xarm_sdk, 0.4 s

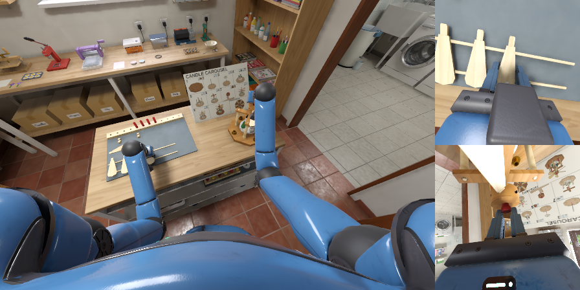R 731 -177 1019, 72 -8 -69, 11 99 0, 18. L 505 392 807, 38 17 -91, 42 -91 0, 38. Base. Camera 102 2 1498, 58 2 -82, 3 -100 0
right.set_servo_cartesian([731.2, -176.6, 1018.6, -179.9, 46.3, 173.7])
right.set_gripper_position(163)
left.set_servo_cartesian([504.6, 391.6, 806.8, 179.9, -24.7, 24.7])
left.set_gripper_position(347)
base.move(0.0, 0.0, 0.0)

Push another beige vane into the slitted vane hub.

right.set_servo_cartesian([732.9, -176.8, 1017.3, -179.7, 45.5, 184.6])
right.set_gripper_position(0)
left.set_servo_cartesian([510.7, 360.7, 834.8, 176.8, -24.0, 23.4])
left.set_gripper_position(257)
base.move(-0.1, 0.1, 0.0)
